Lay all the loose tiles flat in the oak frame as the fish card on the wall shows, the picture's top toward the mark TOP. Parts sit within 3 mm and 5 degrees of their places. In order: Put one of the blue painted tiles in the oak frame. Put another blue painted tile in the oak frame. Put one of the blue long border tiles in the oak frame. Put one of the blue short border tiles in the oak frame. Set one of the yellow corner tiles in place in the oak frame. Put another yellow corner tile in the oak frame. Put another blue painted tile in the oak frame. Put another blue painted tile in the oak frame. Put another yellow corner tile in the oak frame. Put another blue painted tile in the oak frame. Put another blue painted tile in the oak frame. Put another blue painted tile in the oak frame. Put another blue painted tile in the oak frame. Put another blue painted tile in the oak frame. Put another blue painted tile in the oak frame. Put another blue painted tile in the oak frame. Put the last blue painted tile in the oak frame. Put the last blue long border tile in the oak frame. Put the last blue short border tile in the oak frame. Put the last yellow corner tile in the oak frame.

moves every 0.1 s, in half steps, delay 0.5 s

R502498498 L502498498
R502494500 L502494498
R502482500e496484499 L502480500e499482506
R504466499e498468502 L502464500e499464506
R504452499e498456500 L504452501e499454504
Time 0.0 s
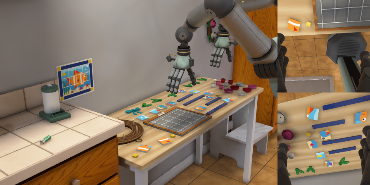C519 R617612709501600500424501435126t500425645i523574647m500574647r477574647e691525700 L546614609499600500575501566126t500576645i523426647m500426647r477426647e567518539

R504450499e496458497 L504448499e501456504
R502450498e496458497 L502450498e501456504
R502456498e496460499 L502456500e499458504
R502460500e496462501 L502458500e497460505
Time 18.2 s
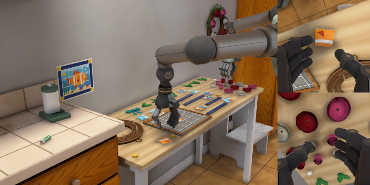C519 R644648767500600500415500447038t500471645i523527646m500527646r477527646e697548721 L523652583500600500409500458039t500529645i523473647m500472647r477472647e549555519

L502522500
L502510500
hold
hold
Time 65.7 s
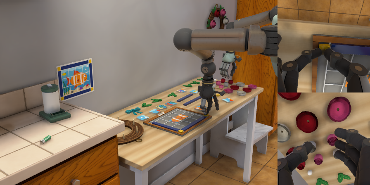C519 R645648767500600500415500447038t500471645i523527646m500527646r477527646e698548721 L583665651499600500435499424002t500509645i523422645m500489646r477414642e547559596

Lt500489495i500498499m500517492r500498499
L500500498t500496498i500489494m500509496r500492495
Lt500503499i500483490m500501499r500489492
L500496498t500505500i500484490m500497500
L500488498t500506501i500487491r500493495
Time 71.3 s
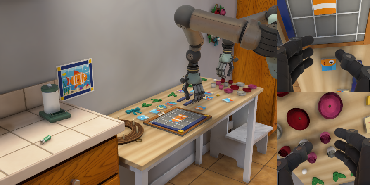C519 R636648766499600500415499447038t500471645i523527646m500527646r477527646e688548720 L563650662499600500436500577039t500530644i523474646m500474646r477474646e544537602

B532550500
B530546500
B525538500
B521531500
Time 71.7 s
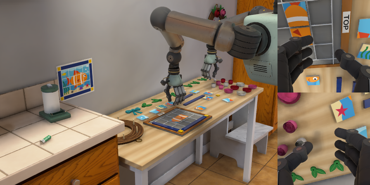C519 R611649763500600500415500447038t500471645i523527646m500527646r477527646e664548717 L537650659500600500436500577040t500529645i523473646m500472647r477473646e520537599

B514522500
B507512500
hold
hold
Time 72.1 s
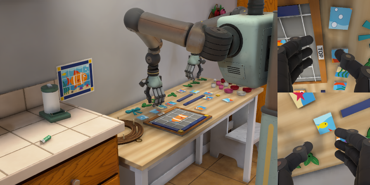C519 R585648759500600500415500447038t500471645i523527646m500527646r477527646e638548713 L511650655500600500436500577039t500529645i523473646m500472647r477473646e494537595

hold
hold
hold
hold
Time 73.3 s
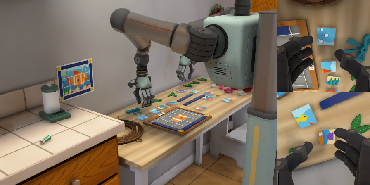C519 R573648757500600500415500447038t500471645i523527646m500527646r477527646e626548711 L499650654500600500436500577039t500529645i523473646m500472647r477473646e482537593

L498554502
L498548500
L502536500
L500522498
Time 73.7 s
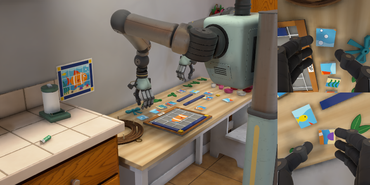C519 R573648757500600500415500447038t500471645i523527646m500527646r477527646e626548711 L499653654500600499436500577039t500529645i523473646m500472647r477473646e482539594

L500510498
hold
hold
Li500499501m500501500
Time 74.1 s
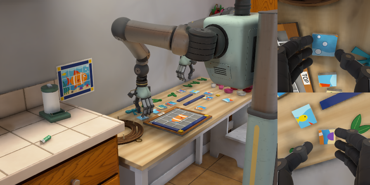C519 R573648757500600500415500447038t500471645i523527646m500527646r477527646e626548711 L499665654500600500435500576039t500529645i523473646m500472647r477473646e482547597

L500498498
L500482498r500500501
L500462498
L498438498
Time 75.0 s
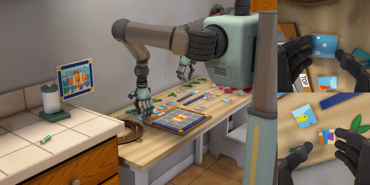C519 R573649757500600500415500447038t500471645i523527646m500527646r477527646e626548711 L499664655500600500435500576039t500529645i523472647m500473647r477472647e482547597

hold
hold
L503516496
L503532496
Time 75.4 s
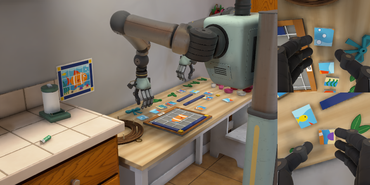C519 R573648757500600500415500447038t500471645i523527646m500527646r477527646e626548711 L499651655500600500435499576039t500529645i523472647m500473647r477473647e481539593

L501548496
L501554496500500498500
L501556496
L502550498
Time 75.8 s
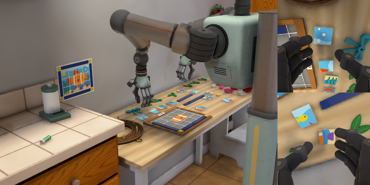C519 R573649757500600500415500447038t500471645i523527646m500527646r477527646e626548711 L498650655500600500435500576039t500529645i523472647m500473647r477473646e481538593

L503538496
L500524498
hold
L500502498
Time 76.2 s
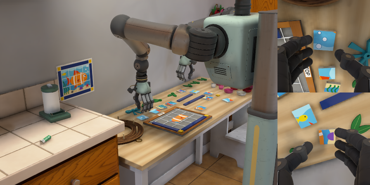C519 R573648757500600500415500447038t500471645i523527646m500527646r477527646e626548711 L499659654500600500435500576039t500529645i523472647m500473647r477473646e481545595

hold
Li500501500
Lt500499501r500501501
Lt500496501r500504501
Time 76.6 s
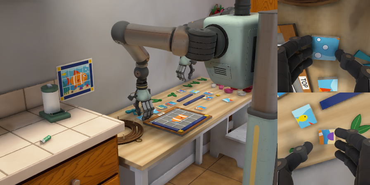C519 R573648757500600500415500447038t500471645i523527646m500527646r477527646e626548711 L499668654500600500435500576039t500529645i523472647m500473647r477473646e481550597

Lt500496500
Lt500495500r500506500
Lt500494500r500507500
hold
Lt500494500r500507499
Lt500494500r500508499
Lt500494500r500508499
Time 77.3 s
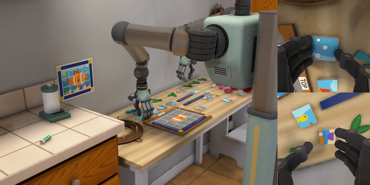C519 R573648757500600500415500447038t500471645i523527646m500527646r477527646e626548711 L499668655500600500435500576038t500528645i523472647m500473647r477473647e481551597

Lt500498499i500501499r500503499
Lt500494498i500504499m500503499r500505498
Lt500489496i500506499m500506499r500508498
Lt500486494i500507498m500507498r500510497
Lt500486495
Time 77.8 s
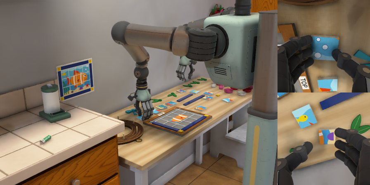C519 R573648757500600500415500447038t500471645i523527646m500527646r477527646e626548711 L499668655500600500435500576033t500524645i523472647m500473647r477475648e481550597

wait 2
L501494494
L501480494
L506462499500494500500
L516452501500484500500
L537454508500462500500e512480513
L561464513500440500500e517492524
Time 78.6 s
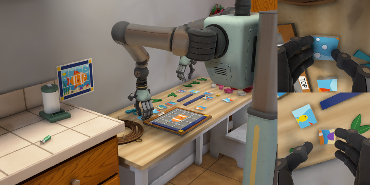C519 R573648757500600500415500447038t500471645i523527646m500527646r477527646e626548711 L499668655500600500435500576030t500522645i523474646m500474646r477475647e481550597

L584478520498418500500e521516535
L599492523498404500500e529534547
L605500524500396500500e536538552
L605500526500394500500
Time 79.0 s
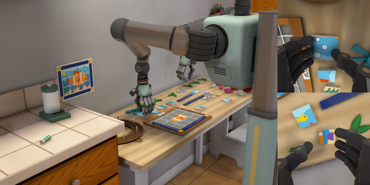C519 R573648757500600500415500447038t500471645i523527646m500527646r477527646e626548711 L501660655501600500429500570030t500522645i523474646m500474646r477475647e481547596

L605500526500392500500
L596504522500402500500e551538551
L580512517500420498500e548518545
L559520512500438498500e541512537
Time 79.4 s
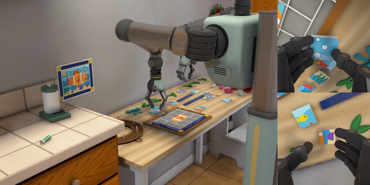C519 R573648757500600500415500447038t500471645i523527646m500527646r477527646e626548711 L520656660500600500401500515030t500522645i523474646m500474646r477475647e485549603

L534520505502464500500
L515518499502484500500
L504510499
hold
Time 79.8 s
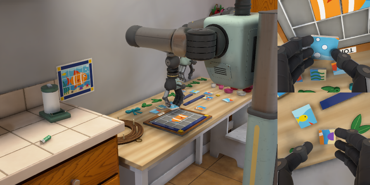C519 R573649757500600500415500447038t500471645i523527646m500527646r477527646e626548711 L542658666500600500418500443030t500522645i523474646m500474646r477475647e496557614

hold
L498498498500500500500
hold
L500502500
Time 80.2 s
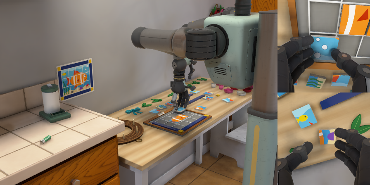C519 R573648757500600500415500447038t500471645i523527646m500527646r477527646e626548711 L549662667500600500434500425030t500522645i523474646m500474646r477475647e502560619

L502506500
L502512500
L500514500
L500512498
L500508498
L500504498
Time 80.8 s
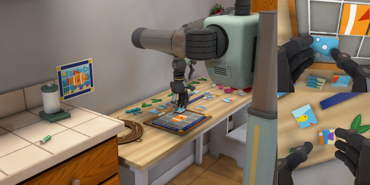C519 R573648757500600500415500447038t500471645i523527646m500527646r477527646e626548711 L548662667500600500434500425030t500522645i523474646m500474646r477475647e502560619

hold
hold
L498500498
Lt500491497i500505499m500504499r500507498
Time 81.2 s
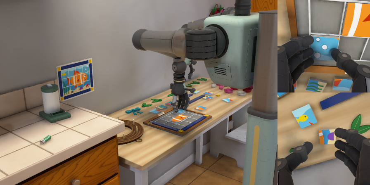C519 R573648757500600500415500447038t500471645i523527646m500527646r477527646e626548711 L549665668500600500434500425030t500522645i523474646m500474646r477475647e503562620

L498498498t500500499i500501500m500501500r500502499
L498496498t500506499i500499500m500499500r500498499
L500486498t500507500i500498501m500498501
L498474498t500507500m500498500r500497499
L490458498t500504500i500499500r500498500
Re492504498 L475448501e491450494
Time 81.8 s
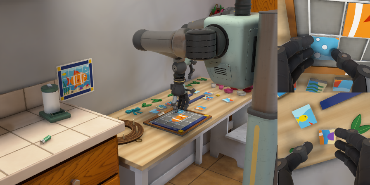C519 R573648757500600500415500447038t500471645i523527646m500527646r477527646e626548711 L549666668500600500434500425030t500522645i523474646m500474646r477475647e503562620

L443444511500498500500e481434484
L412450518e476446477
L389466522498498500500
L387480523
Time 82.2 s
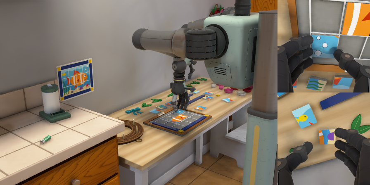C519 R573649757500600500415500447038t500471645i523527646m500527646r477527646e626548711 L548663668500600500434500425037t500528645i523473647m500473647r477473646e502561619

L410492518
L445496511
L477498503
hold
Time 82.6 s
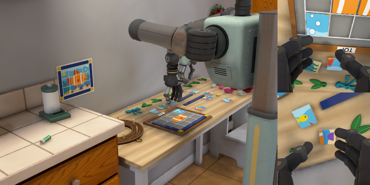C519 R573648757500600500415500447038t500471645i523527646m500527646r477527646e626548711 L537652671500600501435500424039t500530645i523473646m500473646r477472646e498549616

L498498498500498502500
hold
hold
L500516498
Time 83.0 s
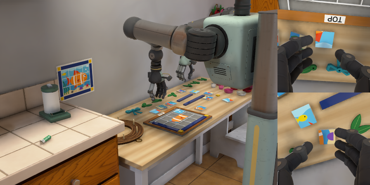C519 R573649757500600500415500447038t500471645i523527646m500527646r477527646e626548711 L518650675501600500435500424039t500530645i523473646m500473646r477472646e494547612

L502532498502502500500
L502548500
L500554502
L500554500502502498500
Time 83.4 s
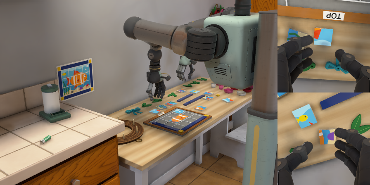C519 R573648757500600500415500447038t500471645i523527646m500527646r477527646e626548711 L517650675500600499436499423039t500530645i523473646m500473646r477472646e494547612

L500548498
L500536498e510518512
L500524498e510510510
L500508498e505506505
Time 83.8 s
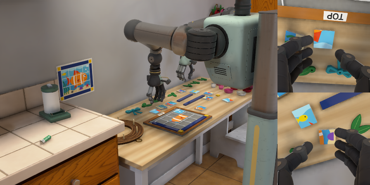C519 R573648757500600500415500447038t500471645i523527646m500527646r477527646e626548711 L517656675500600500435500424039t500530645i523473646m500473646r477472646e494552613

L501502496e501508504
hold
Lt500498500i500501500m500501500r500501500
L500500498500500500500t500495500i500503500m500503500r500502500
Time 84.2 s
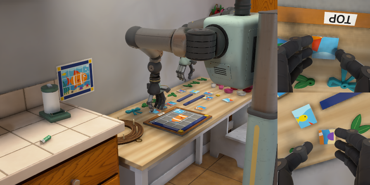C519 R573648757500600500415500447038t500471645i523527646m500527646r477527646e626547711 L517667676500600500435500424039t500530645i523473646m500473646r477472646e496558614

hold
Lt500495499r500502500
L501502496t500495499i500503500m500503500r500503500
Lt500495499i500504500m500503500r500503500
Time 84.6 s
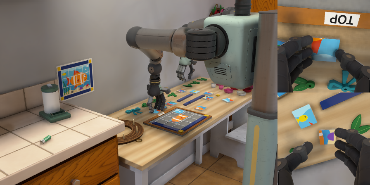C519 R573649757500600500415500447038t500471645i523527646m500527646r477527646e626548711 L517668676500600501435500424039t500530644i523473646m500472646r477472646e496558614

Lt500495499i500504499m500504499r500504499
Lt500494499i500505499m500504499r500504499
Lt500493499m500505499r500504499
Lt500493498i500505499
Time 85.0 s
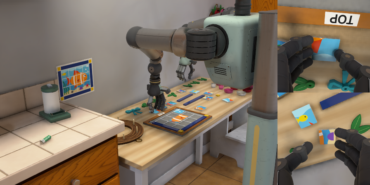C519 R573648757500600500415500447038t500471645i523527646m500527646r477527646e626548711 L517668676500600500435500424036t500527645i523474646m500474646r477473646e496558615

L499502496t500492498r500504499
L501492496
L501480496t500490497i500505499m500505499r500505499
L504462491
L508452479
L520456455
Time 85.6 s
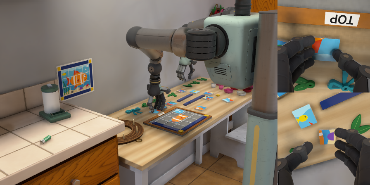C519 R573648757500600500415500447038t500471645i523527646m500527646r477527646e626548711 L517668676500600501435501424031t500525644i523476646m500476646r477476646e496558614

L534464434
L545480409e469486465
L551496400498498500500e470494467
L545512411
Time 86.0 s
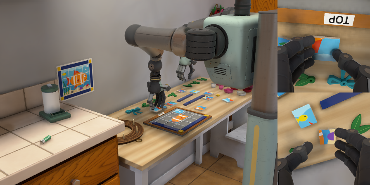C519 R573649757500600500415500447038t500471645i523527646m500527646r477527646e626548711 L518663675500600501434501424031t500525644i523476646m500476646r477476646e495556613

L535522432
L520522461
L508520483
L504512493
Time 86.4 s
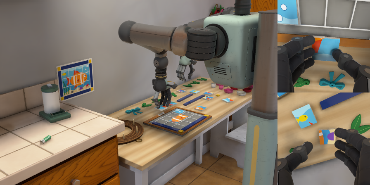C519 R573648757500600500415500447038t500471645i523527646m500527646r477527646e626547711 L525657660500600501435501424031t500525644i523476646m500476646r477476646e488551606

hold
L500498498
hold
hold
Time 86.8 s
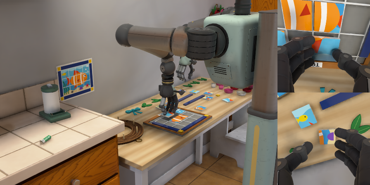C519 R573648757500600500415500447038t500471645i523527646m500527646r477527646e626547711 L532661648500600500435500424031t500525644i523476646m500476646r477476646e485554603

L498502500
L498506502
L498510502
L498512500
L500512498
L501510496
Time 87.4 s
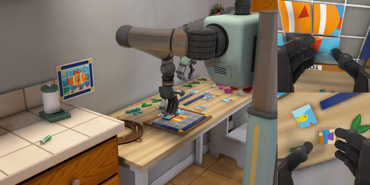C519 R573648757500600500415500447038t500471645i523527646m500527646r477527646e626547711 L532662647500600500435500424031t500525644i523476646m500476646r477476646e485555603

L498506498502498500500
hold
L498500498
hold
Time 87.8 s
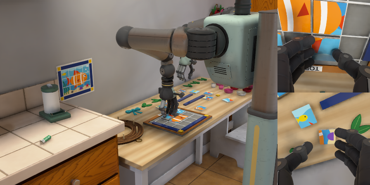C519 R573648757500600500415500447038t500471645i523527646m500527646r477527646e626547711 L531664648500600500435500424031t500525644i523476646m500476646r477476646e486557603

Li500506499
Lt500493498i500503499m500503499r500503499
L500498498t500499500i500499500m500499500r500499500
Lt500504500i500497500m500497500r500497500
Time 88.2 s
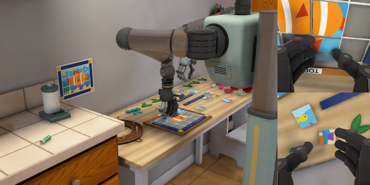C519 R573648757500600500415500447038t500471645i523527646m500527646r477527646e626547711 L531666648500600501435500424031t500525644i523476646m500476646r477476646e486558603

L500496498t500505501i500496501m500496501r500496501
L500486498t500506501
L498474498t500503500i500498500m500498500
L495458497t500501500
L487448493e491460486
L472444488
L459450483
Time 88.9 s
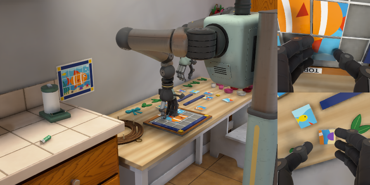C519 R573649757500600500415500447038t500471645i523527646m500527646r477527646e626547711 L531665648500600500436500423036t500527644i523474647m500474647r477473646e486558603

L460464486
L471482490
L487492495
hold
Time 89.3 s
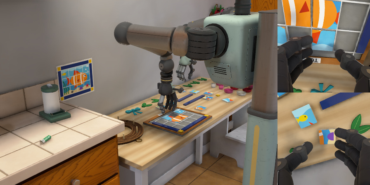C519 R573648757500600500415500447038t500471645i523527646m500527646r477527646e626547711 L529656648500600501436500424039t500529645i523473646m500472646r477472647e484552601

hold
hold
hold
Lt500507502i500489503m500493502r500489502
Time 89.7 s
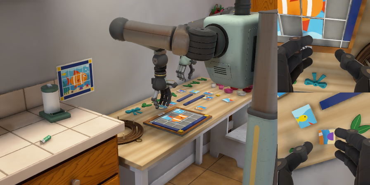C519 R573648757500600500415500447038t500471645i523527646m500527646r477527646e626547711 L522650645500600501436501423039t500529645i523473646m500472646r477472647e480546594

Lt500522505i500465502m500478504r500469502
Lt500538503i500446495m500463503r500439491
Lt500538500i500439483m500462499r500443486
Lt500531496i500455481m500472496r500460485
Lt500517495r500482489
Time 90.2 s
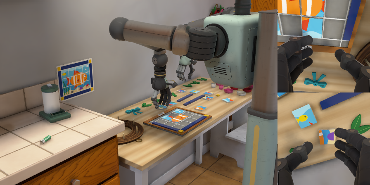C519 R573648757500600500415500447038t500471645i523527646m500527646r477527646e626547711 L522650645500600501436500423039t500529645i523473646m500472646r477472647e480546594

Lt500509497i500489492r500489493
Lr500492494
L498498498t500501499m500501500r500493495
L493498496t500496500m500505500
